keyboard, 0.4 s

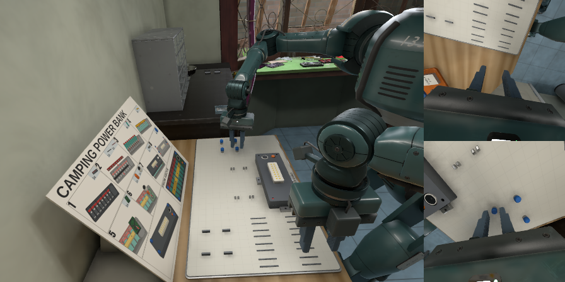R 69 459 726, 0 100 0, -96 0 27, 23. L 163 361 246, 0 100 1, 100 0 2, 37. Base. Camera 499, -3 52 85, 100 5 0

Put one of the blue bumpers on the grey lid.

R> f6
